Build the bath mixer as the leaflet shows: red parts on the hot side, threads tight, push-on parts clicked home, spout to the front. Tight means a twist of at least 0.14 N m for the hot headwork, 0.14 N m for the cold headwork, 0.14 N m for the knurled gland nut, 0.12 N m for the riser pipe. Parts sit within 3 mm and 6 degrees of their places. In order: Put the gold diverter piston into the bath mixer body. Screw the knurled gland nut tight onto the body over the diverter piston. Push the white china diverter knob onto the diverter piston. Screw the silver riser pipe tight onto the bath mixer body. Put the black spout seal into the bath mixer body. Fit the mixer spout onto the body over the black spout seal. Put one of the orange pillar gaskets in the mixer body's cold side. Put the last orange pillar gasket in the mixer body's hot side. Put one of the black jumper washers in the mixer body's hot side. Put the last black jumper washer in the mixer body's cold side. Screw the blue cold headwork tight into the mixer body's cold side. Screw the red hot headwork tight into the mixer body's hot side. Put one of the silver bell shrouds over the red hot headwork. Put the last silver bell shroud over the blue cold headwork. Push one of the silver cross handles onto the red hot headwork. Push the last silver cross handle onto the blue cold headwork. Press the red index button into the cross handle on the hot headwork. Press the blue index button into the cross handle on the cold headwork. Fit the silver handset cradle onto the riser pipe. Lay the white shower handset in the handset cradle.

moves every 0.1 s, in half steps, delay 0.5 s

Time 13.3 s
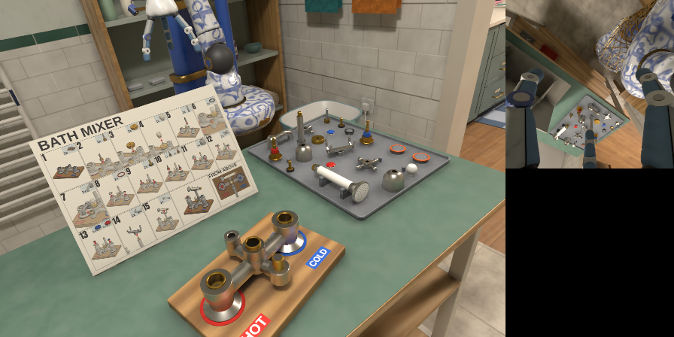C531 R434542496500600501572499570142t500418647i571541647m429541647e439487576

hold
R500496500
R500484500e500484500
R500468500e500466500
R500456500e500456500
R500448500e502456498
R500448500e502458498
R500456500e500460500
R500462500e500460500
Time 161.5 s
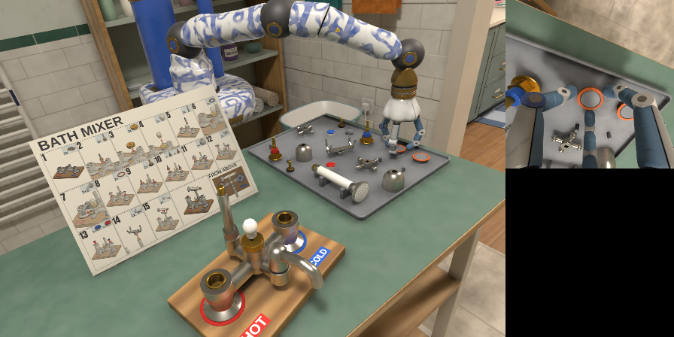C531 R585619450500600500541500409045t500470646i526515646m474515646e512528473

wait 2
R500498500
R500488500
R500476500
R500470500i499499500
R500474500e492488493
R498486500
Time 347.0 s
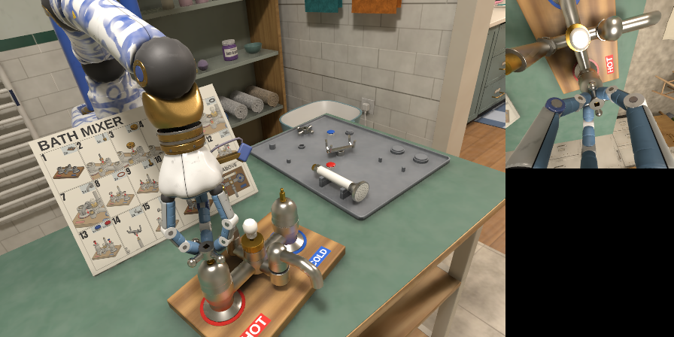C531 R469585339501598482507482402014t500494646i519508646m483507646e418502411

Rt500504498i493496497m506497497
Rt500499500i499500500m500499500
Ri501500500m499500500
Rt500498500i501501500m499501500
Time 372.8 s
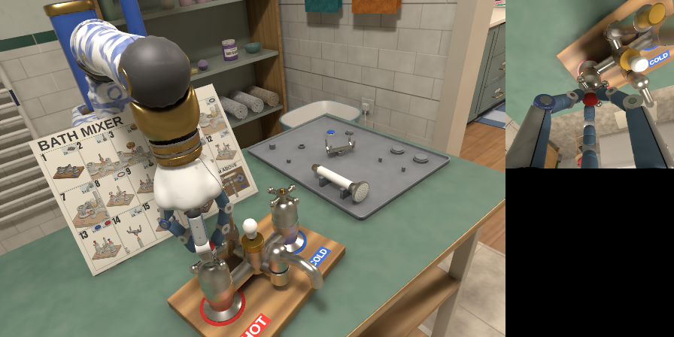C531 R469583335500600498596499473021t500482646i517510646m485508647e425524405

R500504500
R500498500
R500498500
R500498500
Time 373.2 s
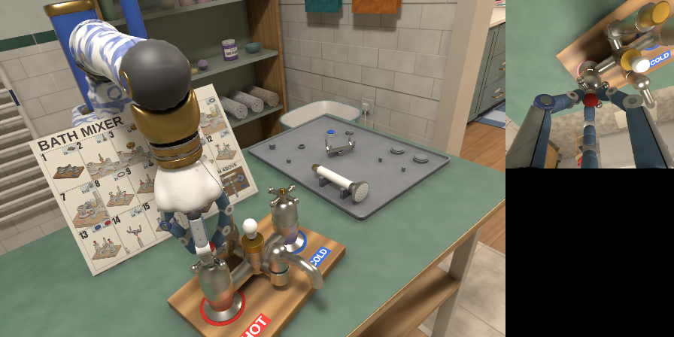C531 R469584335501600497596499473020t500482646i517510646m485508647e425524405

Ri492495496m508497496
hold
hold
Rt500503499i496498499m504498499
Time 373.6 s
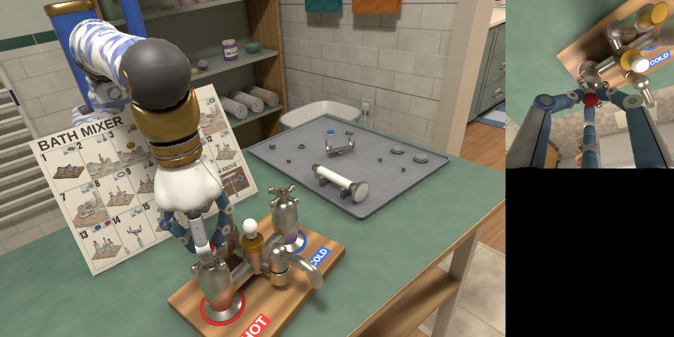C531 R469584335500600498596499473021t500482646i517510646m485508647e425524405

Rt500501500i500501500m500500501
Rt500499500i501501500m499500500
Rt500498500i501501500m499501500
Rt500497499i502501499m498501499
Rt500497500i502501500m497501500
Rt500494500i505503500m493504500
hold
Rt500496500
hold
R501484504498500498500
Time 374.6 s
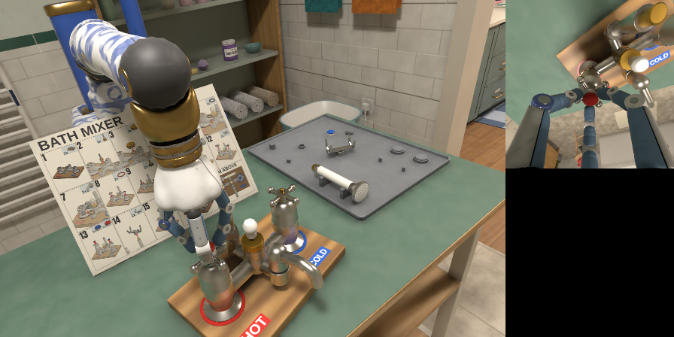C531 R469583335500600498596499473026t500479646i519511646m483510647e425524405

R502460508495500495500
R507444531e458426505
R520440565504500501500e469426517
R528450594507500503500e476422521
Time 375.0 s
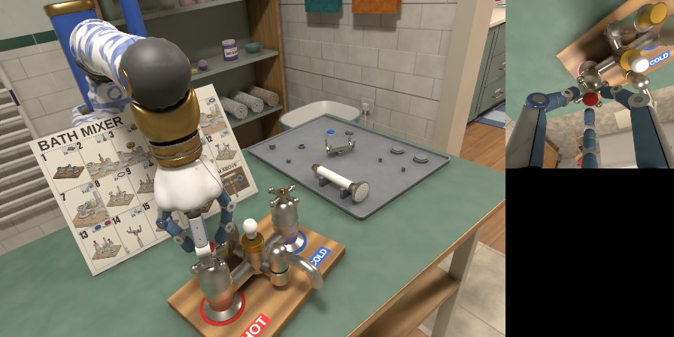C531 R469583335500600498596499473037t500474646i523514647m477513647e425524405

R533466610507500503500
R530480616
R533488618
R533498618
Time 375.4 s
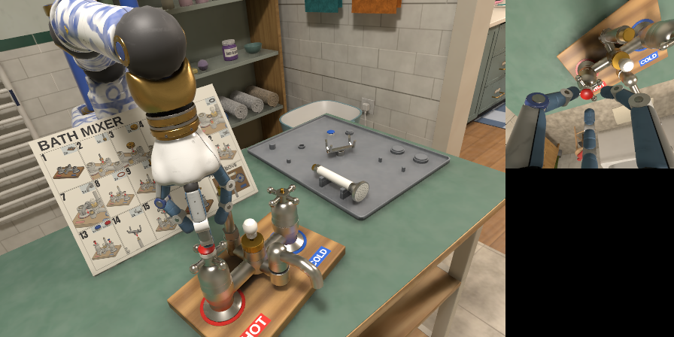C531 R470575340502600495596497473038t500474646i523514647m476513647e419513406

R531510612504500501500
R528528594
R520550567504500499500e507498503
R513562542e506514491
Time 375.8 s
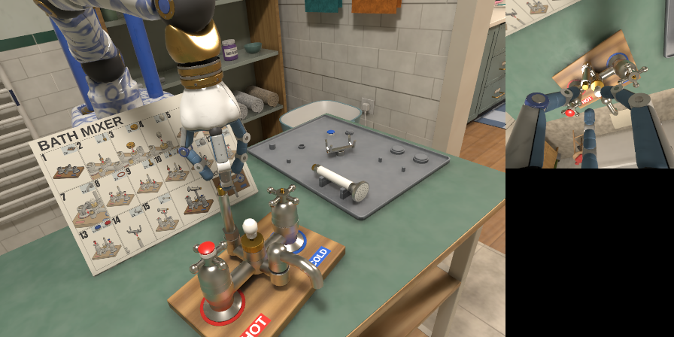C531 R477568363500600498596499473038t500474646i524514647m476513647e414496412

R506560519
R501542506
R500520500
hold
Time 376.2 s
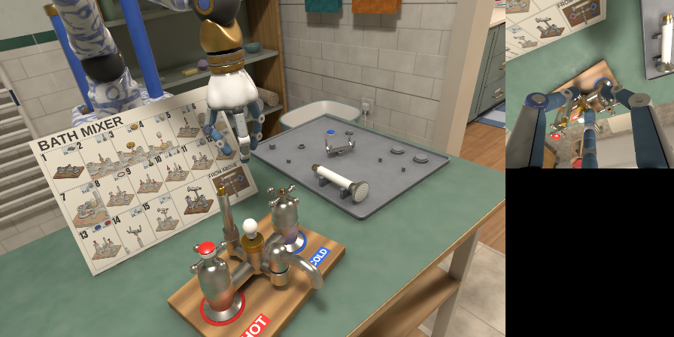C531 R483572385500600499596500473038t500474646i524514647m476513647e414486420

hold
hold
B500503500
B500512500
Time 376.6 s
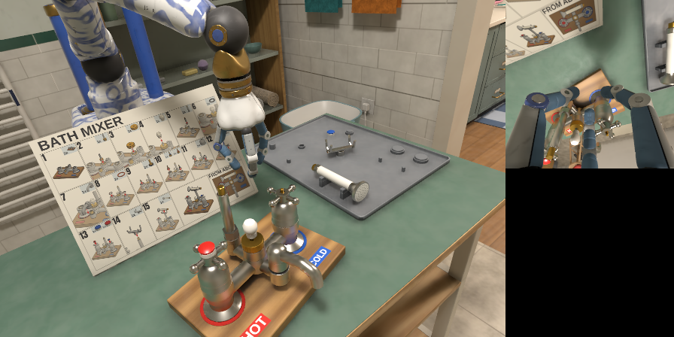C531 R485583389500600500596500473038t500474646i524514647m476513647e415489418

R500500502 B500524500
B499533500
B499536500
B500533499
B500525499
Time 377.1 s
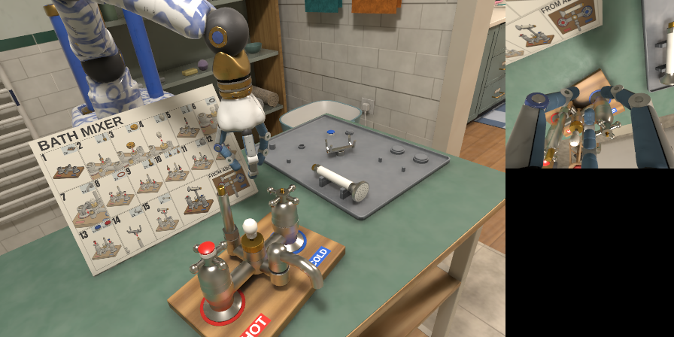C531 R485583389500600500596500473038t500474646i524514647m476513647e416490418

B500513500
hold
hold
hold
